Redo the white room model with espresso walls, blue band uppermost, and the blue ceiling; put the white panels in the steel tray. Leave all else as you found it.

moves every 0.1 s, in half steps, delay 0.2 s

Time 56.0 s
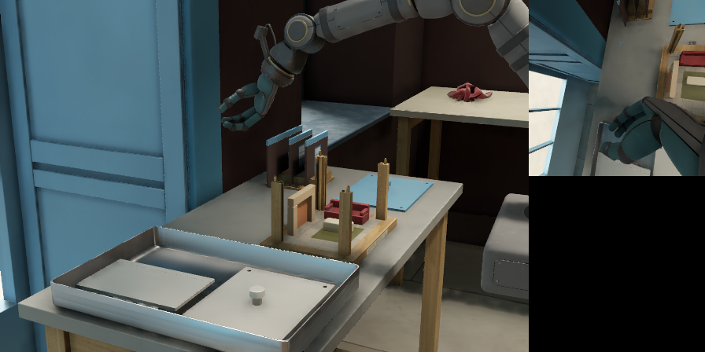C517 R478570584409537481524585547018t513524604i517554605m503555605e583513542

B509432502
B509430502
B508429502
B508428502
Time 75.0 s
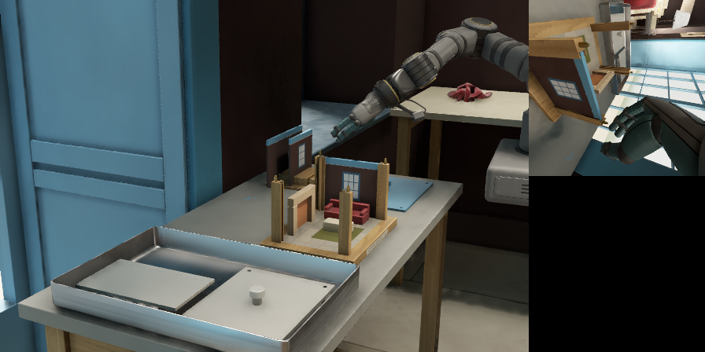C517 R539592634448570548434502425018t512524604i517555605m503555605e628544693

R472506578502548501500
R472504578502548501500
R472504578502548501500
R472504578501548503500
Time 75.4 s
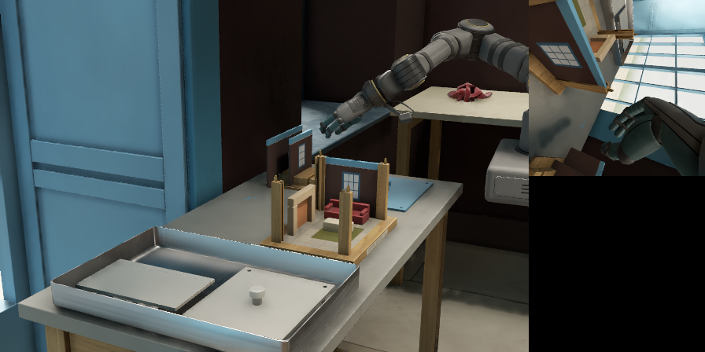C517 R536592645461570560418502443018t512524604i517555605m503555605e626545692

R470504577501548503500
R472506578502548501500e472512484
R473504576502548501500
R472506578502548501500
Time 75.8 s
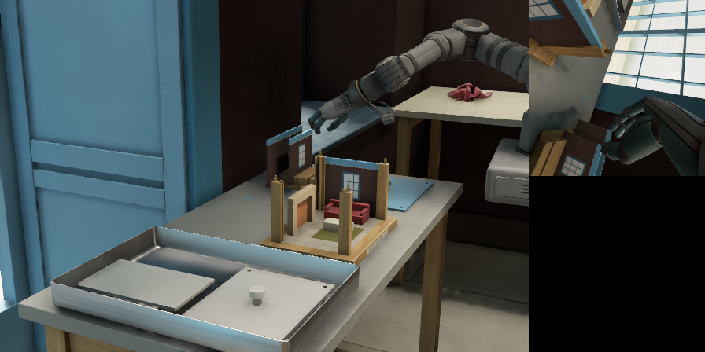C517 R531593659480569569404501471018t512524604i517555605m503555605e622545689

R472504578502548501500
R472504578502548501500
R471506579502548501500
R471506579502548501500e462520469
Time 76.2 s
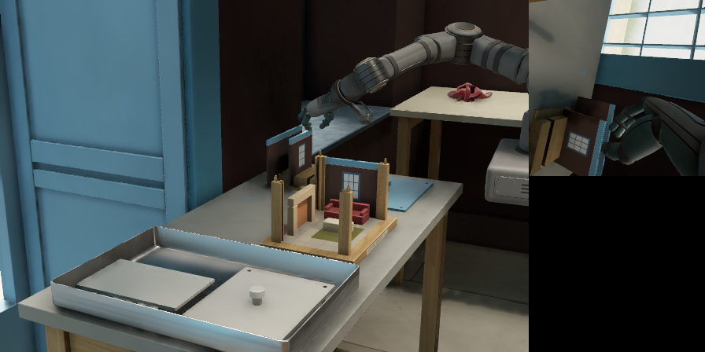C517 R527594672499569573400501498018t512524604i517555605m503555605e617547686

R471506579502548501500e461526466
R474506578501548503500e458528462
R475512570501546503500e458532458
R481520559502540501500
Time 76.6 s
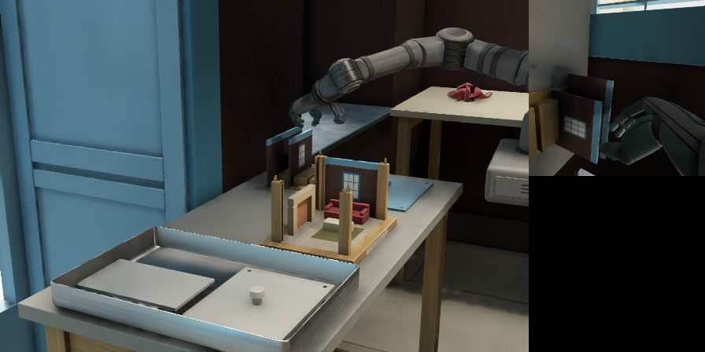C517 R523595683517569571402501522018t512524604i517555605m503555605e611549681

R486540544502528501500
R493556530
R497560516
R498552508
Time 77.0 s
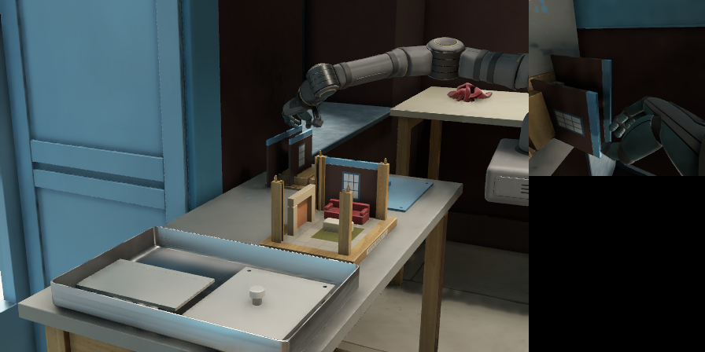C517 R520600694533568565411500545018t512524604i517555605m503555605e604555675

R499534502
hold
hold
hold
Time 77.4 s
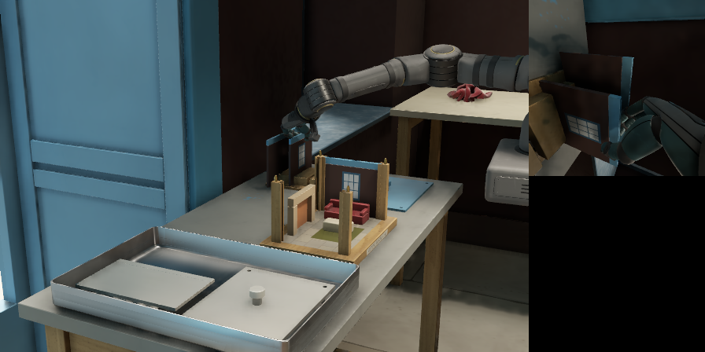C517 R520608695534568565411500546018t512524604i517555605m503555605e603559673

hold
Rt500505500i500496500m500495500
hold
Rt500505500i500495500m500495500
Rt500504500i500495500m500494500
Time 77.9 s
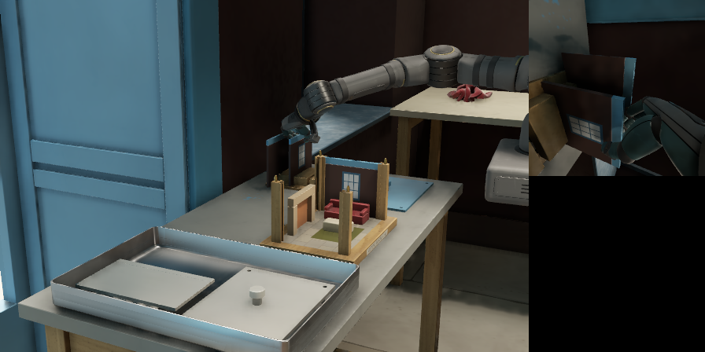C517 R520608695534568565411500546017t512525604i517554605m503554605e603559673

Rt500504500i500495500m500495500
Rt500504500i500495500m500494500
Rt500499500i500495500m500498499
Rt500502499i500498499
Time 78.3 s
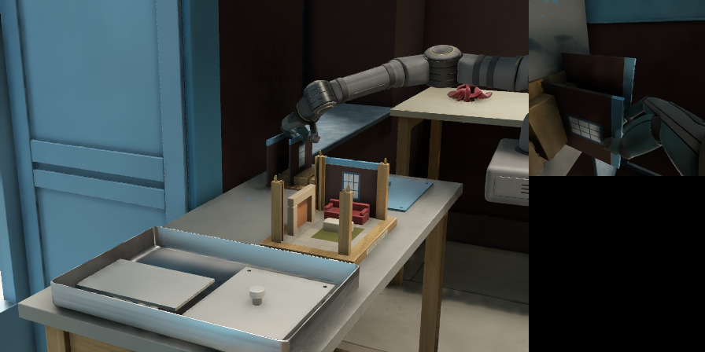C517 R520608695534568565411500546004t513530605i517547605m503547606e603559673

Rt501507498i500497499m500498499
Rt501512496i500496498m500497499
Rt501513496i500494498
Rt501511496i500493497m500496498
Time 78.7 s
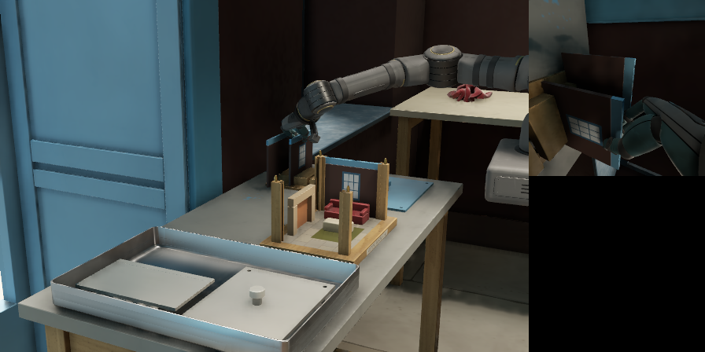C517 R520608695534568565411500546003t513531604i517546606m503546605e603559673

R501488503m501495498
R501468503i499493497
R501444503e505478504
R502422501e505472504
R502416501
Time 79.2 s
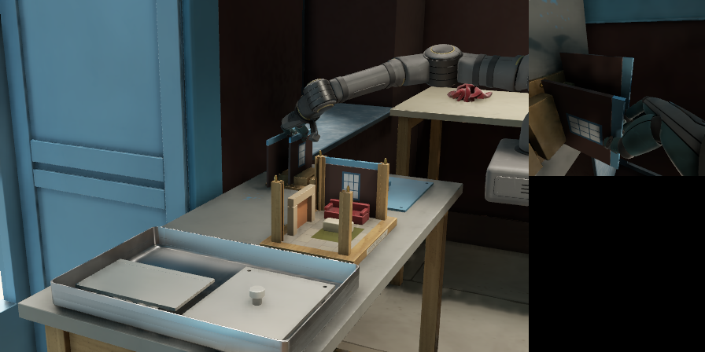C517 R520607695534568565411500546002t513531604i518545605m504546606e603558673

R502424501
R500446500
R500468500
hold
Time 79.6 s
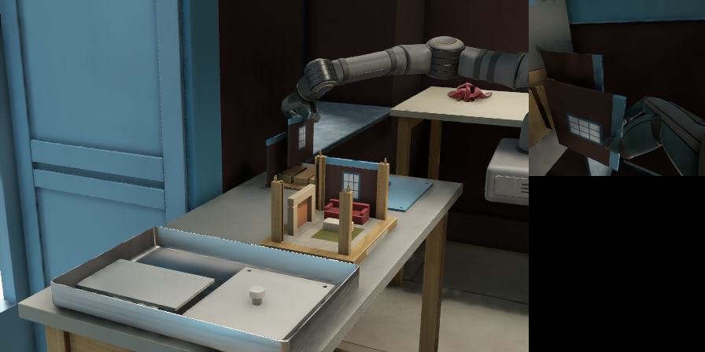C517 R520596695533568565411500546002t513531604i517545605m504545606e604553674

hold
hold
hold
R501482483500492500500
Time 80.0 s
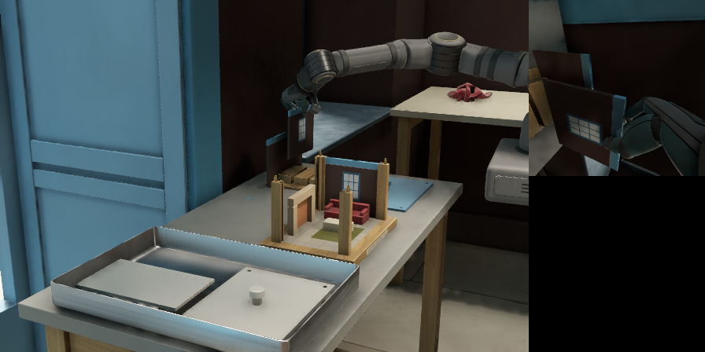C517 R520591695534568565411500546002t513531604i517545605m504545606e604551673

R502462463500484500500
R505438438502474501500
R505420420502468501500e523458511
R506410408501462503500
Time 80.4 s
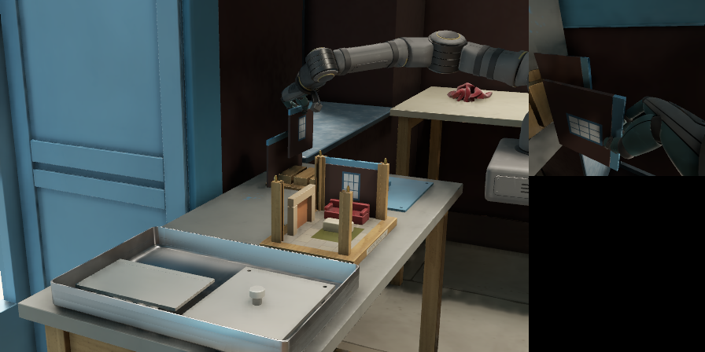C517 R519588693531568566410500543002t513531604i517545605m504545606e605550674

R504408398501458503500
R506414390504456502500
R507428384504454502500e513464495
R506444379504454502500e508474493
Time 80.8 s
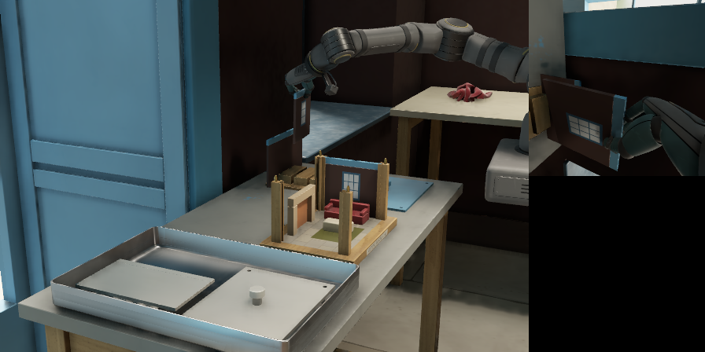C517 R519575679517568572403498524002t513531604i517545605m504545606e608542676

R506460376502454501500e503484493
R505476374502452501500e497488488
R504488369501452503500e493492486
R505496367503452504500e491496482
